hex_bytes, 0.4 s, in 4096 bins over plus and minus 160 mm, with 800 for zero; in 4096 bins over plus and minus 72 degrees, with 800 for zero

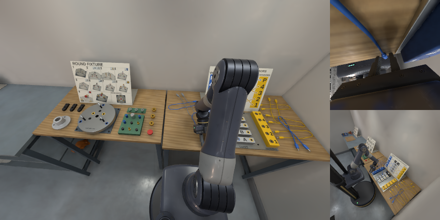R 238 644 263, 11 67 -73, 99 0 15, 26. Base. Camera 662, 0 78 63, 100 0 0

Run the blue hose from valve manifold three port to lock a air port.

8098008037FF7FC801FFF800800800
